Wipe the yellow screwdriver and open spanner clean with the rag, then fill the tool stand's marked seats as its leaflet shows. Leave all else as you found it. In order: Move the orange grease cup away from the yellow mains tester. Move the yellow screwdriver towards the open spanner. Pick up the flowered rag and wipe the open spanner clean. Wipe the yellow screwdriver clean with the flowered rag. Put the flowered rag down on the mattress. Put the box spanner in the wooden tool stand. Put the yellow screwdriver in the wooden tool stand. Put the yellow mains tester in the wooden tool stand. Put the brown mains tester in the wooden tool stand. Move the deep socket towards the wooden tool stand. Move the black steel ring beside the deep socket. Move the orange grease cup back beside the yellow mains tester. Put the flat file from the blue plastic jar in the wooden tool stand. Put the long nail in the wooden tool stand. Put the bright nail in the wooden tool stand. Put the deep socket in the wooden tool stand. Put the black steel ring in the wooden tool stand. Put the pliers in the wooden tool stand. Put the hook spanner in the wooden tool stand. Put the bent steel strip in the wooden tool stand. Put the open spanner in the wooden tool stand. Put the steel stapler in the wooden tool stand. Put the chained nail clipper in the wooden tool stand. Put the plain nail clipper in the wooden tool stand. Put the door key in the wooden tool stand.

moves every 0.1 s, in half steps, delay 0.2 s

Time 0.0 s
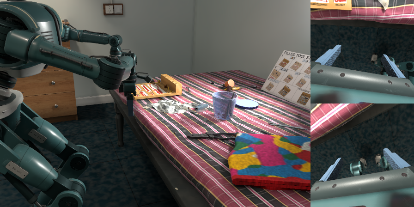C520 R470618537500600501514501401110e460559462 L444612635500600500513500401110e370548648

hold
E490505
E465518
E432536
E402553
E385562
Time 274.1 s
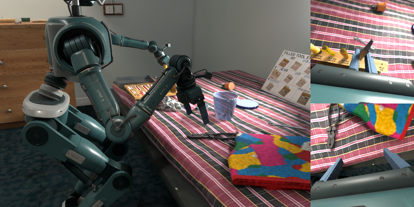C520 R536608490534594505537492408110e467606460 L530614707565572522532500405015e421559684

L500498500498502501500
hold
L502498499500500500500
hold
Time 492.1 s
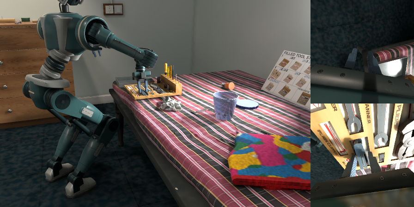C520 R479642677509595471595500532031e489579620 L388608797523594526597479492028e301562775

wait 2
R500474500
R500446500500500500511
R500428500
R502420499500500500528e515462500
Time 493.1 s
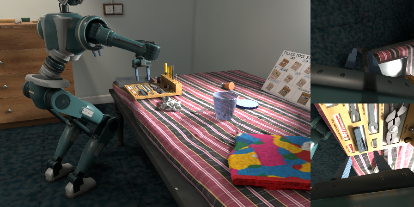C520 R479619677510596472595500532064e493565620 L388608797523594526597479492028e301562775

hold
hold
hold
R502500501500502500500
R506498507503506497500
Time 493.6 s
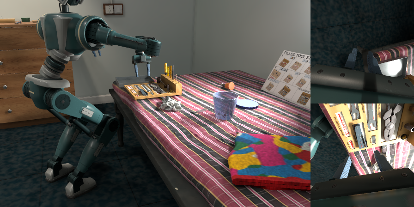C520 R479617677509595472595500532064e494564620 L388608797523594526597479492028e301562775

R513494515509510493500
R521490523512516490500e498508501
R531486529516524489500e497512503
R537482535519530486500e498512501
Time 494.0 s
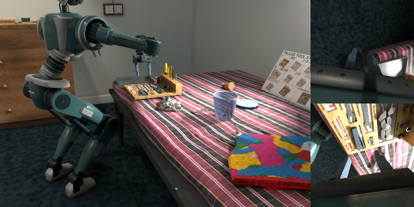C520 R481616679511596475596496527064e494564620 L388608797523594526597479492028e301562775

R544476540523536485500e497512505
R553472541525542485500e497512505
R561466539529548484500e497514503
R568460537533554483500e496516499
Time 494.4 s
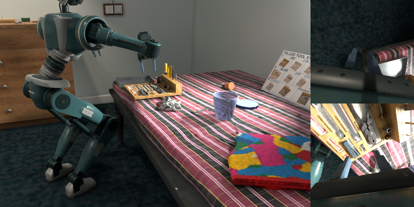C520 R490611687516598487599484500064e493566621 L388608797523594526597479492028e301562775

R576456533535560484500e494518502
R584452524537566485500e494520500
R591450512540572487500e493522498
R596450500540576489500e491524498
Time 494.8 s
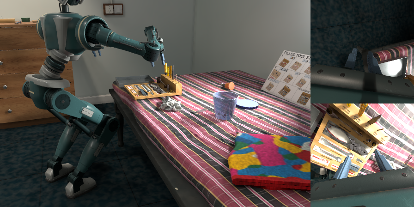C520 R508600695527596504583479448064e492571621 L388608797523594526597479492028e301562775

R600452485541580491500e491524498
R603456467542582493500e490524494
R604462450542586495500e488526493
R602470432543590496500e488526493
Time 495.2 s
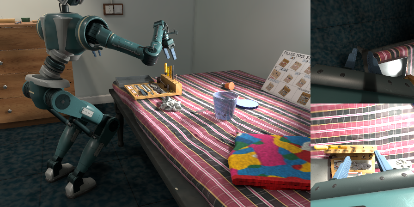C520 R530590692539591514535500406064e490576621 L388608797523594526597479492028e301563775

R595478415544592500500e487526491
R581482405545594506500e488524493
R567486398547598512500e490518494
R553494394547600514500e491516496
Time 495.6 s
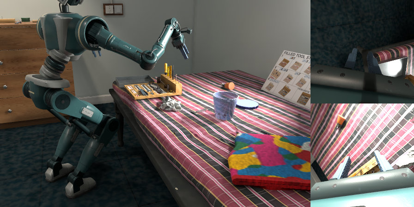C520 R551584675547587514467532411064e487581620 L388608797523594526597479492028e301562775

R542502391546598516500e490516494
R532512391545594519500e490516494
R522522394543592519500
R513528399538588518500
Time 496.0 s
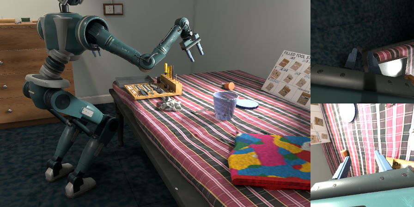C520 R561585651545589511415546473064e485585618 L388608797523594526597479492028e301562775

R504534403534582519500
R499538413533576520500
R493538421528570519500
R489538430524562518500
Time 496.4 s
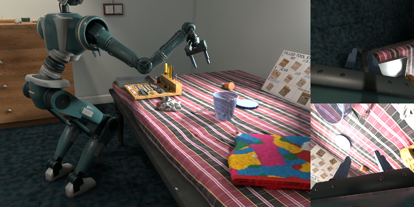C520 R562592629537592511414530541064e483588617 L388608797523594526597479492028e301562775

R488536441521554517500
R487534452519548516500e493508491
R487528460514540513500
R489522468511530509500
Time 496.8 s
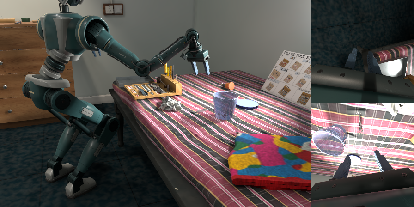C520 R560600616530595513437509577064e481590616 L388608797523594526597479492028e301563775

R490518478508522508500
R494510487504514505500
R498504494501506502500
hold
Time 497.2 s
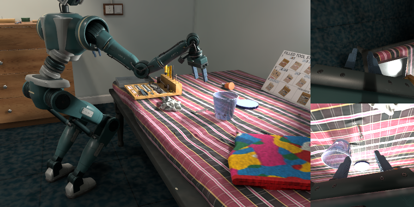C520 R558604611526595514451500587064e481591616 L388608797523594526597479492028e301563775

hold
R500504500
R500536500
R500572500
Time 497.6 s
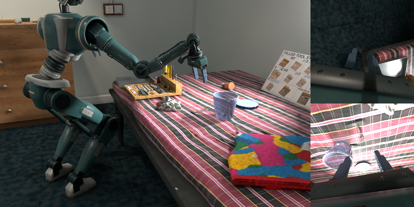C520 R558604610526595514453500588064e481591616 L388608797523594526597479492028e301563775

R500590500
R498590501
R498588501e475526499
R500584500e478520496
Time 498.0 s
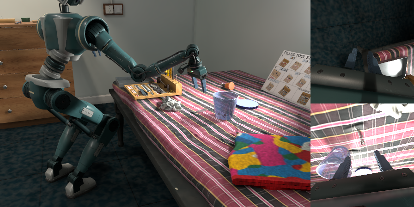C520 R558622611526596514452500588064e475598617 L388608797523594526597479492028e301563775

R499550498
R498516501
hold
hold
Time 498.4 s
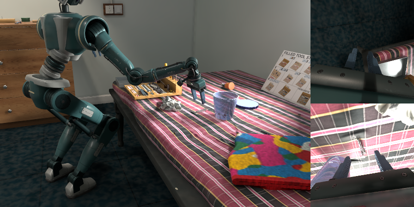C520 R558634611526595514452500588064e472601617 L388608797523594526597479492028e301562775

R502512499500498500496
R504522501
R504526501500498500496
R504526501
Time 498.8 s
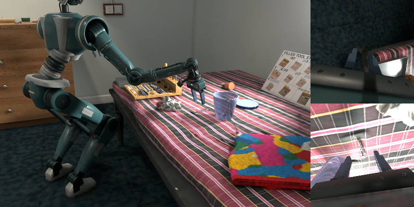C520 R558636611526596514452500588060e472601617 L388608797523594526597479492028e301562775

R505526503500498500496
R505524503
R505522503500500500496
R505524503
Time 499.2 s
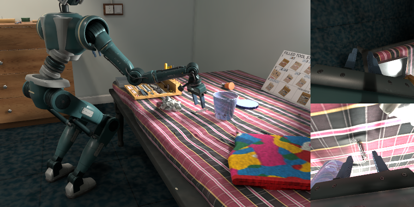C520 R559641611526596515451500587052e472602617 L388608797523594526597479492028e301562775

R507524502500500500496
R505522503
R502514501500500500496
hold
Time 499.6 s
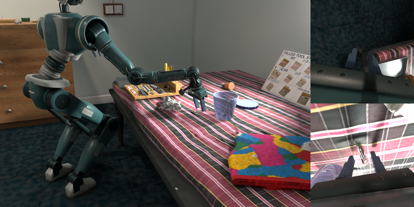C520 R560647612526596515451500587044e473601618 L388608797523594526597479492028e301562775

R502498499500500500496
hold
R500500500500500500496
R500502500500500500487
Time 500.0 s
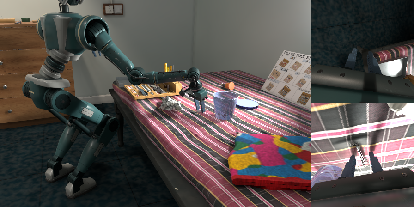C520 R561648612525596515451500587036e473601618 L388608797523594526597479492028e301562775

R500506500
R500510500
R500512500
R500512500
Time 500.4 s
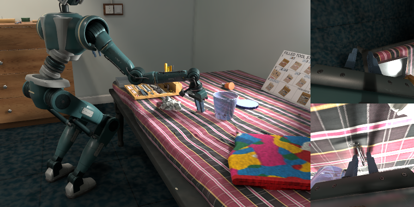C520 R561649612525596515451500587023e473601618 L388608797523594526597479492028e301562775

R500500500
hold
hold
hold
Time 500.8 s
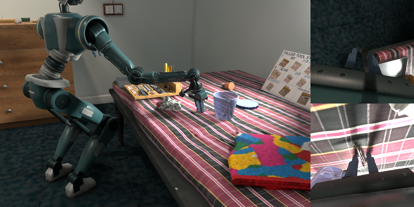C520 R561649612525596515451500587023e473601618 L388608797523594526597479492028e301562775

hold
hold
R500498500
R500496500500500500477
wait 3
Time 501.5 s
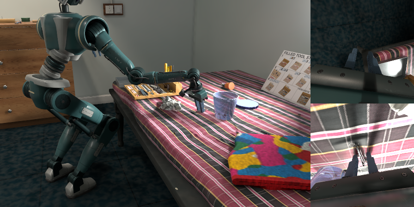C520 R561648612525596515451500587019e473601618 L388608797523594526597479492028e301562775

hold
hold
E508500
E532500
E565500
